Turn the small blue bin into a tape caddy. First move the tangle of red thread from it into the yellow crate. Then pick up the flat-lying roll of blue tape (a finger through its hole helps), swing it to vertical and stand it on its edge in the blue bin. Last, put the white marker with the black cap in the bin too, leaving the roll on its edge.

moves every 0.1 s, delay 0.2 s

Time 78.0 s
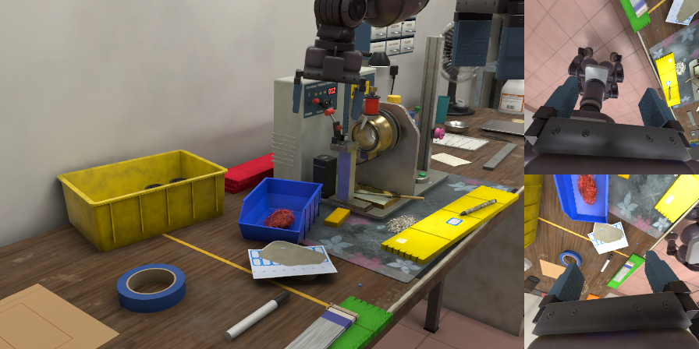C519 R525549469490600499599510492094e601485516 L560517388500600501494499600094e549500306

R500501501e501499500
R500500502500502500500
R500500501500501500500
hold
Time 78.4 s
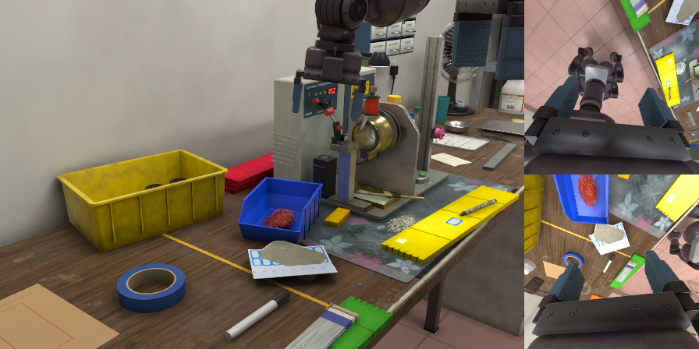C519 R525549469489599499599511490094e602483516 L560517388500600501494499600094e549500306

hold
R494510505502502498473
R487520511504504497500
R479531516506506495500
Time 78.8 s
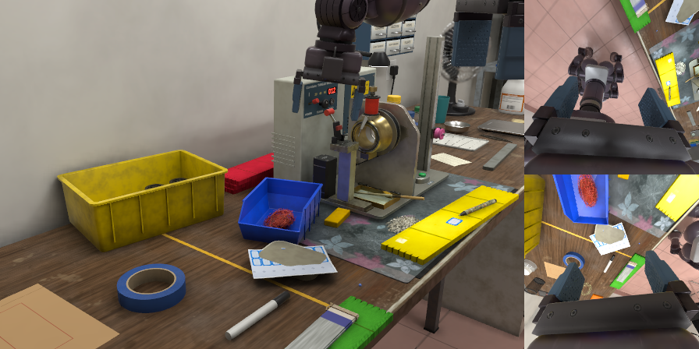C519 R525549470489599500599511489094e602483516 L560517388500600501494499600094e549500306

R475537518507508495500
R473540519508509495500e463511484 Le500500501
R473540520509509495500e464516484
R474540520508508495500
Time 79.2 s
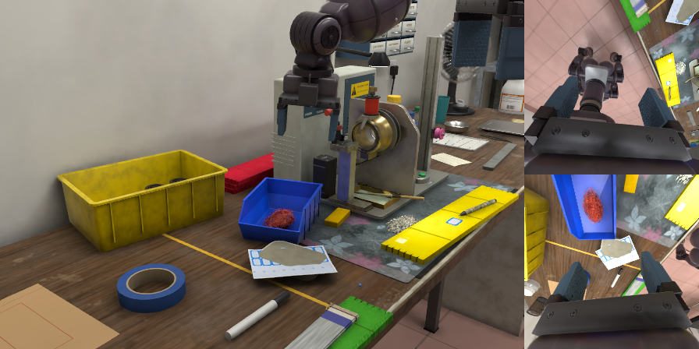C519 R517562476497600509598505480075e592483511 L560517388500600501494499600094e549500306

R475537519508508495500
R480530515506506496500 L500500500
R485521510505504497500
R492511506503502499500
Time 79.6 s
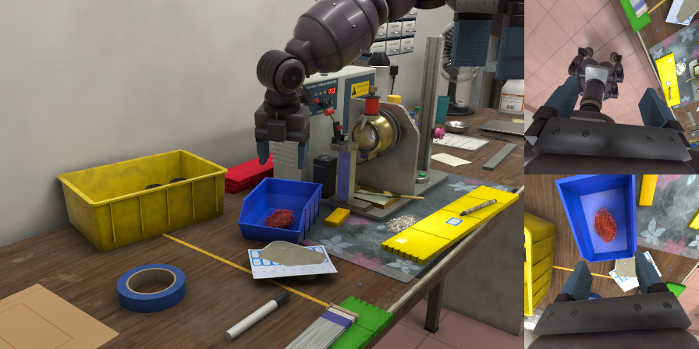C519 R506578484506598520595500469067e577490503 L560517388500600501494499600094e549500306

hold
R500500500
hold
hold
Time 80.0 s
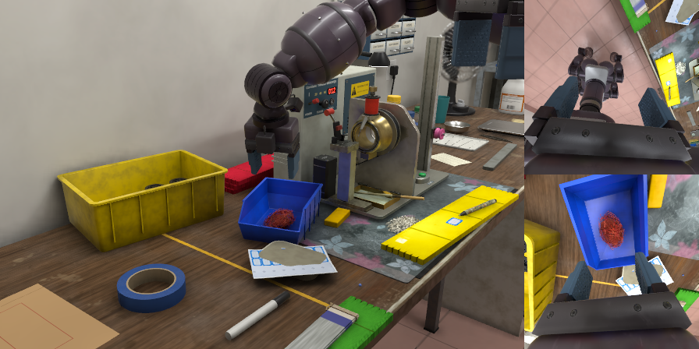C519 R504582486508597523594500467067e571493499 L560517388500600501494499600094e549500306

R503510507500500500506
R507521515
R510533523
R510537523e500514504
